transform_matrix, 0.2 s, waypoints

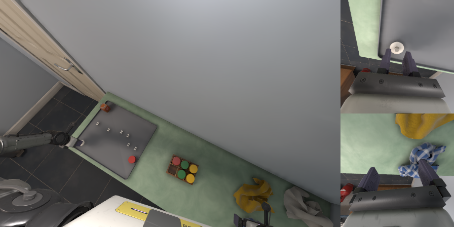R 50 -399 168, 0 0 -100, 0 -100 0, 94. L 170 641 56, 0 0 -100, -12 -99 0, 30. Base. Head 15 69. Camera 214 15 883, 35 9 -93, 26 -97 0
right matrix: 1.000 0.000 0.003 0.050 0.000 -1.000 0.002 -0.399 0.003 -0.002 -1.000 0.168; gripper: 0.094
left matrix: 0.993 -0.121 0.000 0.170 -0.121 -0.993 -0.003 0.641 0.001 0.003 -1.000 0.056; gripper: 0.030
base: 0.000 0.000 0.000
head: 0.262 1.199

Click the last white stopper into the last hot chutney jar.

right matrix: 1.000 0.000 0.003 0.050 0.000 -1.000 0.001 -0.400 0.003 -0.001 -1.000 0.169
left matrix: 0.993 -0.121 0.001 0.170 -0.121 -0.993 -0.003 0.641 0.001 0.003 -1.000 0.039
head: 0.263 1.199
